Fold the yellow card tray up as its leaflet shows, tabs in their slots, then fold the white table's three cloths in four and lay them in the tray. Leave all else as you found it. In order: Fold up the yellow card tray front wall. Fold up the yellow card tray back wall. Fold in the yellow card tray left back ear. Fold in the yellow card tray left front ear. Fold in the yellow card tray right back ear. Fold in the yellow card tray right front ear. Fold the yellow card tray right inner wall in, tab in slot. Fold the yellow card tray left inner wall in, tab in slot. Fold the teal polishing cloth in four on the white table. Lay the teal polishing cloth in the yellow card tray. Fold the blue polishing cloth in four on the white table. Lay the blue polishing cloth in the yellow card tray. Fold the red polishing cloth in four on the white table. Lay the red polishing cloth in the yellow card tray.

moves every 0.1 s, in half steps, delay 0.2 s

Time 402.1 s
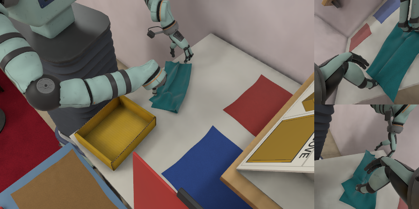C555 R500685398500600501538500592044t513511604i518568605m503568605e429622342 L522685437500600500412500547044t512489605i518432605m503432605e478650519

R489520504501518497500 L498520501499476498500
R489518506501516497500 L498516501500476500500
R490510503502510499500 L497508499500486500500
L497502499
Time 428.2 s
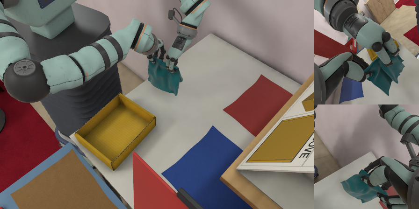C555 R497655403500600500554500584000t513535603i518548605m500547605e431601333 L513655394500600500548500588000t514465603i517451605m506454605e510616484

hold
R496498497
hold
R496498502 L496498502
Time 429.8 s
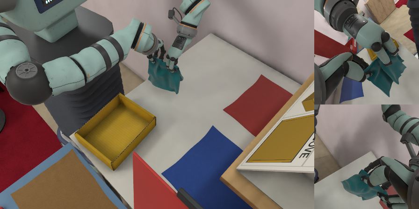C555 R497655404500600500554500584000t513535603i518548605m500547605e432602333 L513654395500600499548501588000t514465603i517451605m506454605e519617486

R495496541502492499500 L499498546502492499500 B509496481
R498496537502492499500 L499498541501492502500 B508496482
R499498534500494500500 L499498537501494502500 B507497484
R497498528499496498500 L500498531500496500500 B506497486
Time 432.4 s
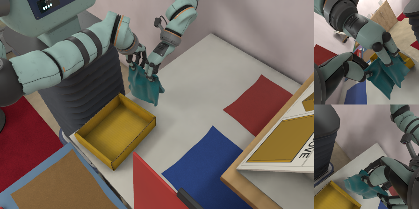C555 R480650389488598484561520577000t512535603i518548605m500547605e426590323 L495649379488598484555520581000t514464603i517451605m506454605e526621475

R463496458488502511500 L462498459488502508500i499526486
R463496461488502511500 L460498461488502508500
R463496461489504509500 L460496458488504508500
R462498459489504509500 L460496458488504508500
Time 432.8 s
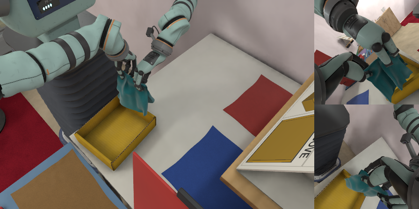C555 R472649380480595477561530573000t512535603i518548605m500547605e420585319 L487649369482595476556530577000t514464603i517451605m506454605e523627468

R463502461489502509500 L463502461490502506500
R466506461491502508500 L466506461490500506500e471532470
R467506462491502508500 L466506461490500506500
R467506462491502508500 L466506461490500506500
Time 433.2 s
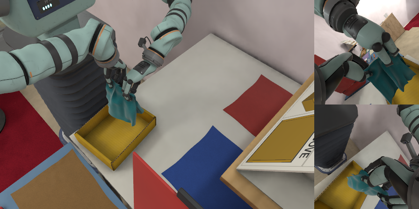C555 R464650371474592470560540569000t512535603i518548605m500547605e414581316 L479650360476592469555540573000t514464603i517451605m506454605e518632460

R469506461491500508500 L467506462490500506500
R467508462491500508500 L467506462490502506500
R467506462491502508500 L467506462491502505500
R468508464491502508500 L468508464491500505500
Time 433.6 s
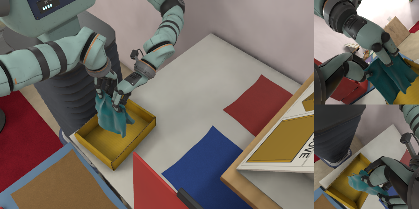C555 R458652362468588465558547566000t512535603i518548605m500547605e409580314 L472652351470588462553548570000t514464603i517451605m506454605e512638453

R475514471492500507500i498475486 L472514471493500504500
R480522477495500504500 L479522479495500504500
R483524480497500503500t506533479 L481524482495498504500
R483524483497500503500m504487493 L483524483
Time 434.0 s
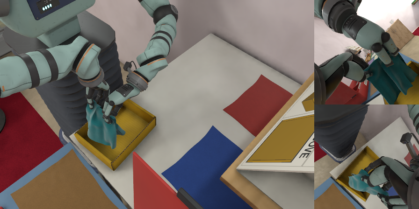C555 R452655355464584460556554563000t513536603i518548605m500547605e404579312 L466655343467584458552554566000t514464603i517451605m506454605e505641447

R484526482494500502500 L483524483496500501500
R484526482 L484524482496500501500
R487522488498500501500 L488520486
R489518494 L491518492
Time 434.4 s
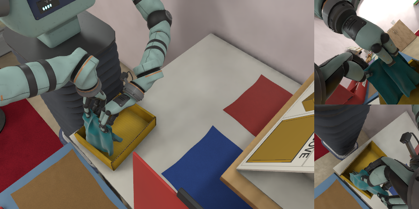C555 R449661351462582458555557561000t514536603i519548605m503548605e402583311 L463661339465582455551557565000t514464603i517451605m506454605e500645444

R493516495 L492518497500500500500
R493516495 L493516498
R493518495 L493516495
R493516495 L493516495
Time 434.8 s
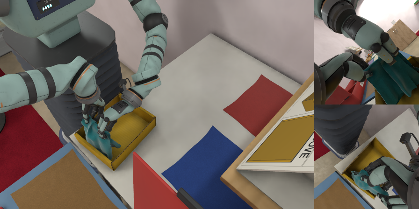C555 R447666349461582458555557561000t514536603i519548605m504548605e400586310 L461666337464582455550557565000t514464603i517451605m506454605e496646443

R495508497 L495508497
hold
hold
hold
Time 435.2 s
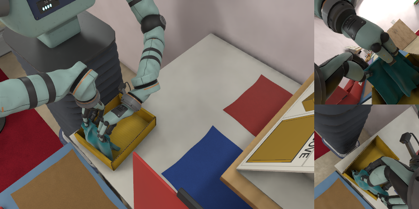C555 R447669348461582458555557561000t514536603i519548605m504548605e400588310 L461669336465582455550557565000t514464603i517451605m506454605e494647442

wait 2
R504500510 L504498510
R512502519 L512500519
R514500522 L514502522
R514500522 L514500522
R513500521 L514500522
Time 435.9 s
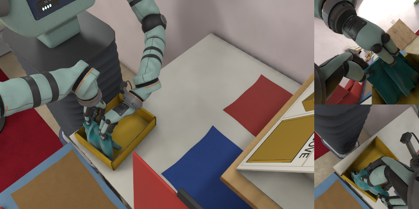C555 R448669350461582458555557561000t514536603i519548605m504548605e402589311 L462669338465582455550557565000t514464603i517451605m506454605e495648444

R513502521 L513502521
R513504521 L513504521
R513506521503500497500 L513506521502500499500
R514508519 L513508521503500497500
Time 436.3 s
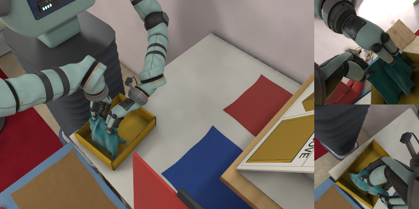C555 R452670355461582458555557561000t514536603i519548605m504548605e408590313 L466670343465582455550557565000t514464603i517451605m506454605e497649449

R513508521502500496500 L513508521
R513508521502500496500 L513508521502500499500
R512508519503500497500 L512508519503500497500
R510512518505500496500 L510510518506500495500
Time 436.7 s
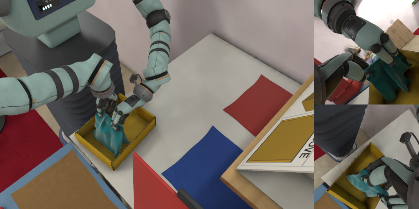C555 R455672359463583459556556562000t514536603i519548605m504548605e412592315 L470672348466583456551556565000t514464603i517451605m506454605e499649453

R509516516508500493500 L510514515508500493500
R508516515509500492500 L509516513509500495500
R508516515508500491500 L508516515510500494500
R508516515508500491500 L509516516509500492500
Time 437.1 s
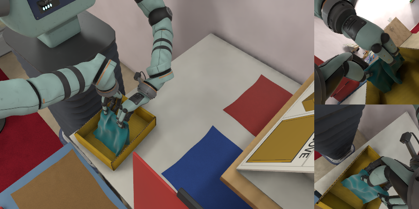C555 R459675364465585462557552564000t514536603i519548605m504548605e414596317 L473675352468585459552552567000t514464603i517451605m506454605e501649457

R508516515509500492500 L508516515508500493500
R505516512509500492500 L505516512508500493500
R502516506508500491500 L504514507509500492500
R501516504508500491500 L501514504511500491500
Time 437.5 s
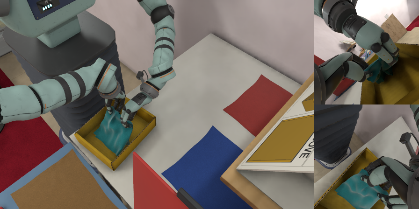C555 R461679367470590467560544567000t514536603i519548605m504548605e413601317 L475679355472589465555545571000t514464603i517451605m506454605e503648458

R500516506509500492500 L501516504512500492500
R500514506509500492500 L502514506510500494500
R501512504509500492500 L502512506509502492500
R500508503505500493500 L498506504
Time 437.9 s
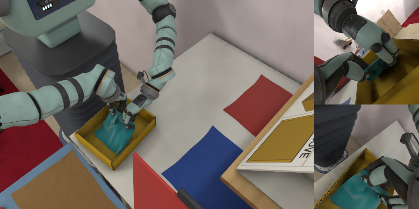C555 R463683368476593473562536569000t514536603i519548605m504548605e410606317 L477683357478593472557536574000t514464603i517451605m506454605e504646457

hold
hold
hold
hold
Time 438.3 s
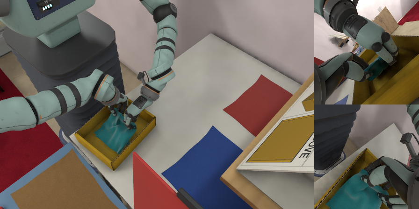C555 R463686369479595477564531571000t514536603i519548605m504548605e408609317 L477685358481595475559531575000t514464603i517451605m506454605e505645457

hold
L497498500502500499500
R497498500503500500500t503527484i498479489m500488494 L496498498t503472484i499522489m499510495
Rt501511495i498490496m500495497 L496498498502500499500t501488495i500511496m498503498
R497498500502500499500t499496501i499500499m500501499 Lt499504501i500501500m498497500
Rt499490502i500504500m501505500 L497496500502500499500t499510501i500496500m498493500
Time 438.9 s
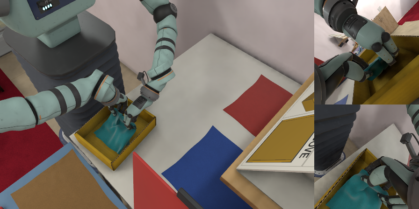C555 R463686369479595478564530571000t513536603i518548605m503548605e408609316 L477686358481595476559531575000t514465603i517451605m506454605e505645456

R496498498500500497500i501502500m500503500 Lt499508501i500498500m499496500
R496498498502500496500t500489501i501507500m500507500 L497498500502500499500t499510501i500493500m500493501
Rt500496500i500503500m500502500 L496498498503500497500t500504500i500497500m500498500
R497498500502500499500t500495500i500506500m500505500 Lt500506500i500494500m500495500
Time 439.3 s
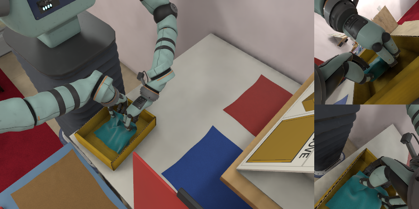C555 R463686369481596478564529571012t512527604i518551605m504552605e407609316 L477686358482596477559529575011t513473604i518449605m503448605e505645456

Rt500498500i500502500m500502500 Lt500502500i500498500m500498500
R497498500502500499500t500495500i500505500m500505500 L499498498502500499500t500505500i500495500m500494500
Rt500498500i500502500m500503500 Lt500502500i500497500m500497500
R496498498502500499500t500495500i500505500m500506500 L497498500502500499500t500506500i500494500m500495500
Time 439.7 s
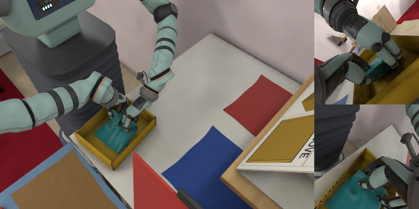C555 R463686369482596479564528571022t512522604i518557605m503556605e406610316 L477686357483596478559528576022t513478604i518444605m503444605e505644455

R496496498503500497500m500504500 L497494500503500497500t500504500m500496500
R497484500505500496500 L499482498505500496500
R497472503505500496500 L500470500505500496500
R497466505505500496500 L501466502506500495500
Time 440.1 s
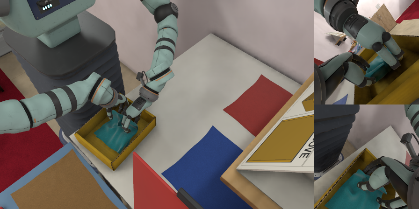C555 R463685369483597481565525572032t512517604i518562605m503562605e405610316 L478685357484597480560525576032t512483604i518438605m503438605e506644454

R498464507506500495500 L501466502506500495500
R498464504506500495500 L501466502506500495500
R496466501506502495500t500499500i500501500m500501500 L503466503506498495500t500499500
R489468488506510492500 L515468505503490497500i500501500m500501500
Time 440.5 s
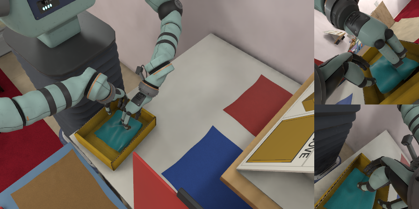C555 R463678370487598485566520573033t512517604i518562605m503563605e403607314 L479678358488598484560520577033t512483604i518437605m503437605e510640453

R482470476506518492500t500498500i500502500m500501500 L529472506500484500500i500502500m500502500
R479470470506522492500m500501500 L534474508500482500500t501494499i500504499
R479470467508524491500t500498500i500502500m500502500 L535476509500480500500t500498500i500502500m500502500
R478470469508524491500m500501500 L535476507500478500500t500495500i500503500
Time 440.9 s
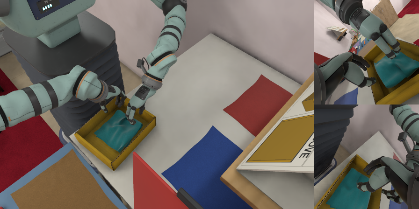C555 R461672367491599491573513567035t512516604i518564605m503564605e396603311 L484672359490598485554518582031t513483604i518439605m503438605e513636454

R478470469508522491500t501498500m500501500 L534476508500480500500t501487497i499509499m500505499
R479472467508524491500m500501500 L535474509500480500500t500499500i500501500m500501500
R481474472506522492500 L532476506500480500500t500504501m500501501
R485482483505512496500 L520486504m500499501
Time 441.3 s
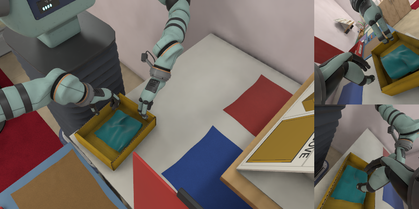C555 R458665360497600497585504553039t513514604i518565605m503565605e382600309 L492667360492598484540518590017t513473603i517445605m503442605e517634459

R495492494502504499500
R499498498 L497496500
hold
hold
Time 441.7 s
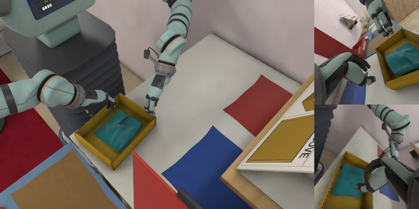C555 R456662357500600500589500546039t513513604i518565605m503566605e375598308 L496665361493598483534518592025t513479605i518442605m503441606e518632461

hold
R505500496500512500500i500501500 L515504492500488500500e492510497
R512500489500522500500t500499500m500501500 L535510485499476498500
R514502485499526498500 L542512481499472498500
R514502485500526497500t500499500i500501500m500501500 L541510480499472498500
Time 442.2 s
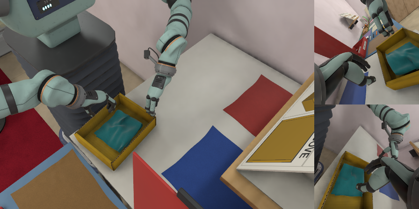C555 R457663356500600500591500542040t513513604i518565605m503566605e375598309 L498665360494598483530518594025t513480605i518442605m503441606e517633461

R514500485500524497500 L541510483497472500500
R514500485499526498500t500499500i500502500m500501500 L541512483497472500500
R515502487499526498500 L541512480499472498500
R515502487499526498500t500499500m500501500 L541512480499472498500
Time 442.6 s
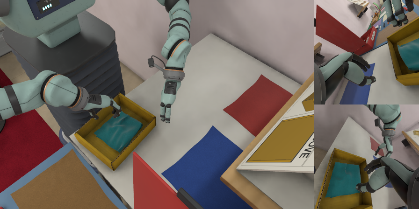C555 R460663353501600500597499524041t513512604i518566605m503567605e376602309 L508668356498598481510519598026t513480605i518442605m503441606e515635460

R514500485499526498500t500499500 L539510481499472498500
R514500485499524498500t500498500m500501500 L541512483499472498500
R515500487502524499500t500499500 L538520480496476498500
R515500487500526497500t500499500i500501500m500501500 L534528478496478498500
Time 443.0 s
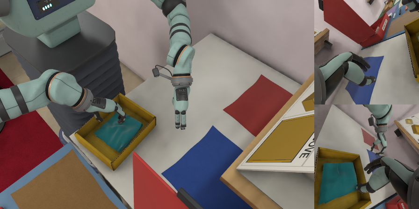C555 R464664349501600499600499504043t513512604i518568605m503568605e378606310 L517671352501598480490520597026t513480605i518442605m503441606e513638457

R514502485499526498500 L534532478497478497500
R514502485499526498500t500499500i500501500m500501500 L533532477497478497500
R514500488499524498500 L531532475497478497500
R514500485499524498500t500499500i500501500m500501500 L533532477497480497500
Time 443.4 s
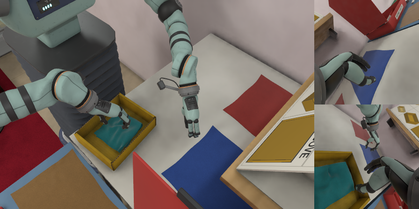C555 R468665346502600500599498485045t513510604i518568605m503569605e381609311 L526678347505598479473522594026t513480605i518442605m503441606e509640452

R514502485499526498500t500499500 L533530477497480497500
R515502487500526500500t500499500i500501500m500501500 L530530479499480498500
R515500487500524500500t500499500 L516526488499488498500
R512500487499524498500t500499500i500501500m500501500 L503520497
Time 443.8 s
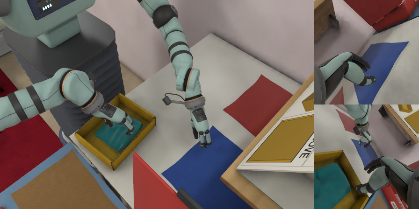C555 R472665343502600499594498466047t513510604i518569605m503569605e385613312 L535685342509597478459524588026t513480605i518442605m503441606e504640444

R512500487499526498500t500499500 L496518501
R514500488499524498500 L496516501
R508498493499514498500 L496508501
R500498497
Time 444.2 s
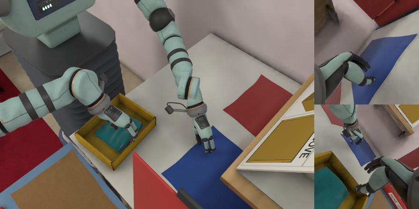C555 R476666340502600499586497448049t513509604i518570605m503570605e390616314 L537691340511597478454524586026t513480605i518442605m503441606e502640440

hold
hold
hold
hold
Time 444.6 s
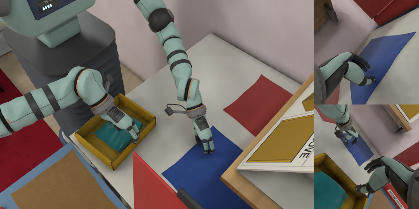C555 R477666339503600498582497443049t513508604i518570605m503570605e392617315 L537693340511597478454524586026t513480605i518442605m503441606e501640439

L497498500
L497500500
L496502501
L497502503
L497500503
L496500501
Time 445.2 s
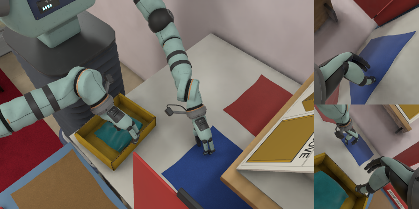C555 R477666339503600498582497443049t513508604i518570605m503570605e392617315 L537693340511597478454524586026t513480605i518442605m503441606e501640439

hold
hold
hold
L495500504
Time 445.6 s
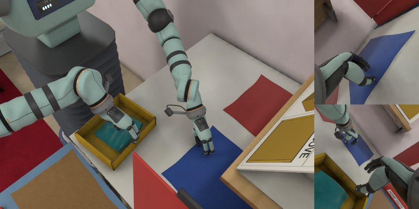C555 R477666339503600498582497443049t513508604i518570605m503570605e391617315 L537694340511597478454524586025t513479604i518442605m503441606e501640439

L492500509t499501500
L492498512t499502500
L491498514
L487498519t500504500
L483498526
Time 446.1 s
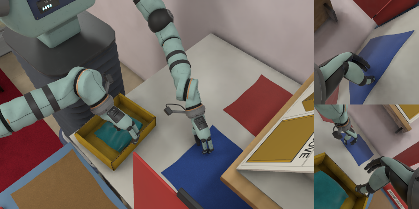C555 R477666339503600498582497443049t513508604i518570605m503570605e392617315 L536694341511597479454524586024t513478604i518442605m503441606e501641441

L481498530t500504501
L481498530
L481498530t500503501
L481500530
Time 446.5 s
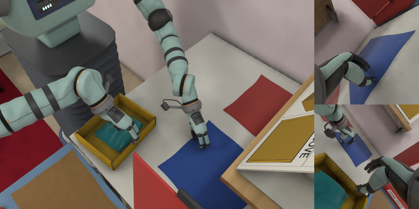C555 R477666339503600498582497443049t513508604i518570605m503570605e392617315 L534694347511597478454524586025t512480604i518442605m503441606e500645447

L481500530
L482500531
L484500530
L483500529
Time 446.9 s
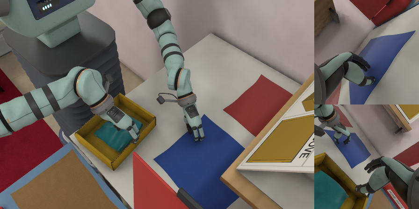C555 R477666339503600498582497443049t513508604i518570605m503570605e391617315 L530694353511597478454524586026t512480604i518442605m503441606e499649455

L481500530
L481500530t501503501
L481500530
L483500529
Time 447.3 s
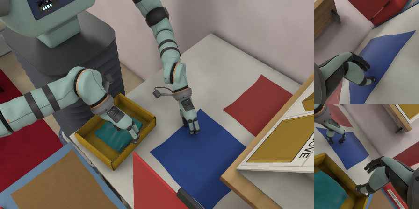C555 R477666339503600498582497443049t513508604i518570605m503570605e391617315 L527694359511597478454524586025t512479604i518442605m503441606e497652462

L487500522t500504500
L492500515
L491500511
L492498509
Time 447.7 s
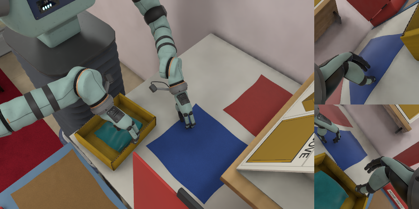C555 R477666339503600498582497443049t513508604i518570605m503570605e391617315 L524694365511597478454524586025t513479605i518442605m503441606e496654468

L494490505e508494503
L496480501
L498474501t499500500
R500498500 L501474502t500501500i500497501m500497500
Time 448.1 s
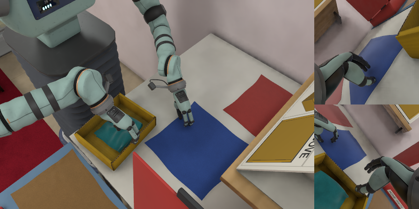C555 R477666339503600498582497443049t513508604i518570605m503570605e391617315 L523693367511597478454524586028t513482605i518442605m503441606e495654470

R520504496500502500500 L516476500504496502500
R542512493 L533478501510490505500i500497500
R550514490502502499500 L541480501511490506500t500503500i500496500m500496500
R550514490 L541480501508490506500t500501500i500498500m500499500
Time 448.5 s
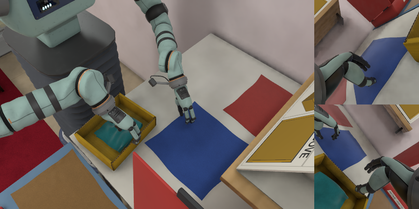C555 R479667339502600498582497443049t513508604i518570605m503570605e393617315 L524688367511597480453523585031t513483605i518439606m503439606e497653469

R550514490499502498500 L541478501510490505500t500505500i500495500m500495500
R550512490499504498500 L540478503510490505500t500502500i500498500m500499500
R552512492e551500522 L540478503510490505500t500507500i500494500m500494500
R549512492499502498500 L538478501510490505500i500495500m500495500
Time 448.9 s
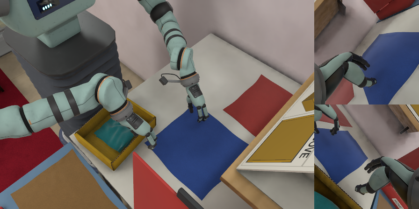C555 R491671336502600498581497442049t513508604i518570605m503570605e402620319 L534685368507599488446514583036t513485605i518436606m503436606e502649465

R529506493 L521486500505494503500
hold
hold
hold
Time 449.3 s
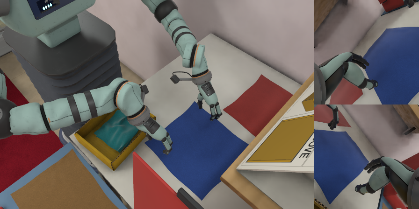C555 R501674335502600498580497440049t513508604i518570605m503570605e411620323 L542682368504600494440507580048t512491605i518430606m503430606e506645461

R506508495500502500500 L505504496501496502500
R515520490500504500500 L513512491
R519524488500504500500 L516516488503496500500
R519522488502504499500 L514516488503494500500
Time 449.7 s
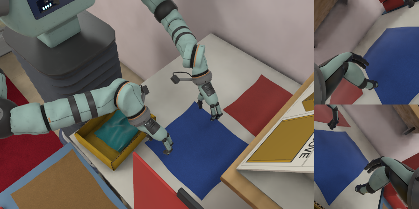C555 R502675334502600498580497440049t513508604i518570605m503570605e411620323 L542682368504600494439506579049t512492605i518430606m503430606e506645460

R518520487502506499500 L512512489501494502500
R516522488 L513512491501494502500
R518522490500504500500 L515514490503494500500
R518522487500506500500 L514514488503494500500
